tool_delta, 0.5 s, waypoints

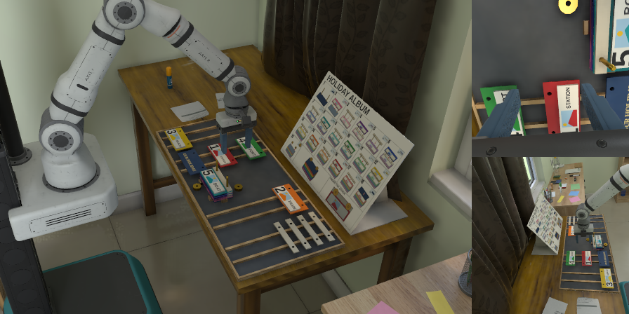R 8 1016 1398, 0 100 0, -92 -1 -39, 67. Camera 1112, 0 60 80, 100 -1 0

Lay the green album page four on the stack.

R431422533501500500500
